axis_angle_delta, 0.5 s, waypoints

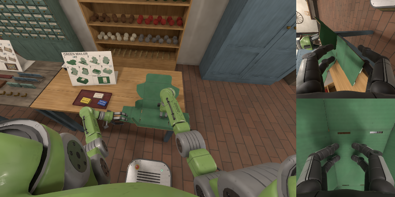R 516 -63 18, 0 0 -100, -100 0 0, 30, tips 19 -23 147, 18 23 147, -18 22 147, -18 -23 147. L 418 233 30, 14 -84 -53, -9 52 -85, 60, tips 18 38 147, 18 -38 147, -18 -38 147, -18 38 146. Base. Camera 102 9 811, 56 7 -82, 12 -99 0

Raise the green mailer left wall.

right position: -0.1 -0.1 -0.6; rotation: -0.04 1.00 -0.03 0.1; gripper: 2.9; thumb: 0.0 0.0 0.0; index: 0.0 -0.1 0.0; middle: 0.0 0.0 0.1; ring: 0.0 -0.2 0.1
left position: -0.5 -5.0 8.4; rotation: 0.50 0.00 -0.87 19.1; gripper: 5.0; thumb: 0.0 -0.5 0.0; index: 0.0 0.5 0.0; middle: 0.0 0.5 0.0; ring: 0.0 0.0 0.0
base: 0.0 0.0 0.0
